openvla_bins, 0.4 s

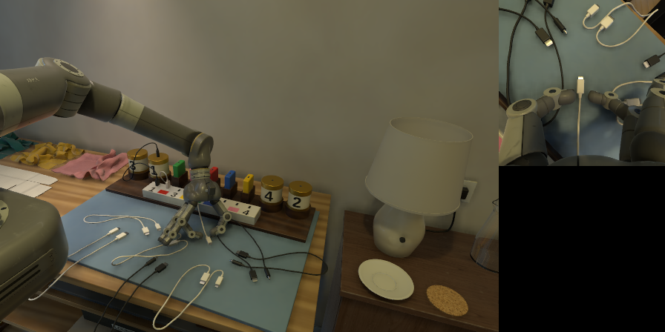R -128 212 920, 11 99 -8, -91 7 -40, 19, tips 0 -22 158, 30 122 159, 0 20 160, -30 125 157. Base. Camera 627, 4 -89 -45

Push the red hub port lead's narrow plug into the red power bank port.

128 129 129 128 128 128 32 128 128 128 128 128 128 128 128 128 128 128 128 128 128 128
